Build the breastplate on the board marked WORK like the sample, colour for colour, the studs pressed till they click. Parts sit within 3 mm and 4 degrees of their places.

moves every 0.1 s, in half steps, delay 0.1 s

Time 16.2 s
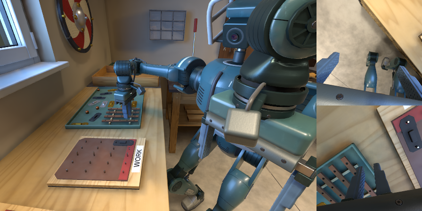C527 R467593408500600499462499407019e473554485 L532553291499600500441500581110e606511283

R503500613501532499500
R504500612501532499500
R504500612503532500500
R503500613503532500500
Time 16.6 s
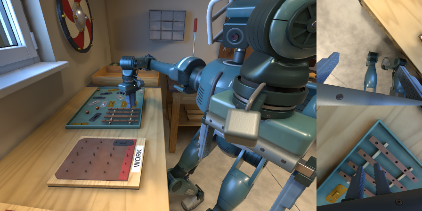C527 R467593429500600499444500417019e487553500 L532553291499600500441500581110e606511283

R503500613500534500500e610496562
R503498613500534500500e612496550
R501500612500532500500e605498537
R503500613503532500500e598500527
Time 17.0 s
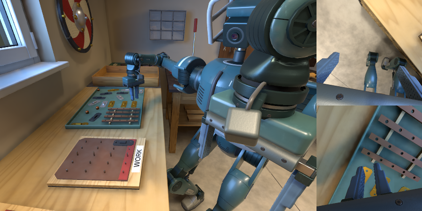C527 R468593453500600499426499433019e510552514 L532553291499600500441500581110e606511283

R501500612501532501500
R503500613500532500500
R503500613501532499500e574482506
R503500613501532499500e564476501
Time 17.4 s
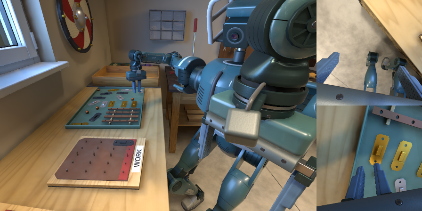C527 R468593477500600499412500452019e530551518 L532553291499600500441500581110e606511283

R501500612501532501500
R501504612501532501500
R501508615503532500500
R503518607501532499500
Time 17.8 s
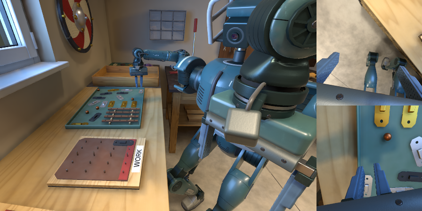C527 R469593501500600499403500474019e541548518 L532553291499600500441500581110e606511283

R501534595500530500500e511510500
R501542572501526501500
R499544541501518501500
R500534517503512500500
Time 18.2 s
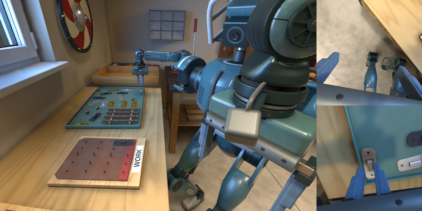C527 R470600521500600499400500496019e544549518 L532553291499600499441500581110e606511283

hold
hold
hold
hold
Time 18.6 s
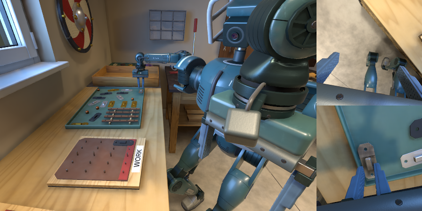C527 R470604523500600500400500501019e544549518 L532553291499600500441500581110e606511283

R499508499
R496518499
R496524499
R497526500
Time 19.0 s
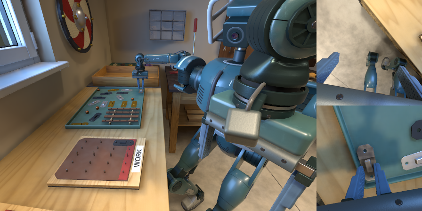C527 R469606523500600500400500501019e544550518 L532553291499600500441500581110e606511283

R500520500
R500514500
hold
R500504500
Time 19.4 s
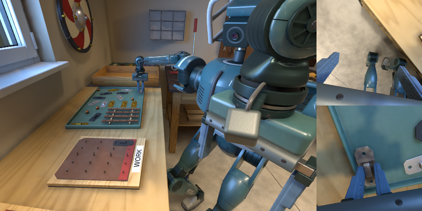C527 R469610523500600501400500501019e544550518 L532553291499600500441500581110e606511283

hold
R500500500499500501481
hold
R501500501500500500500
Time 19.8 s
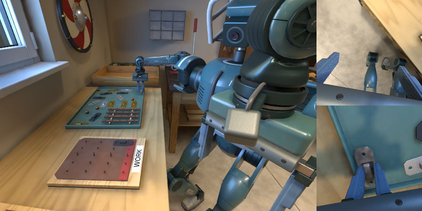C527 R469610523500600500400500501013e544550518 L532553291499600499441500581110e606511283

hold
R500500500
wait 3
R500492500e500506500
R500482500
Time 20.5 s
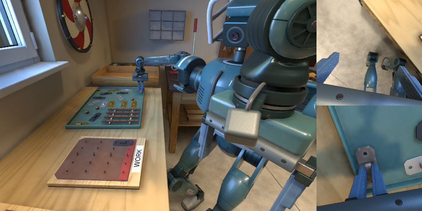C527 R469610523500600500400500501011e544551518 L532553291499600499441500581110e606511283

R500468500
R500458497500498500500
R501446482500490500500
R500440460499482499500
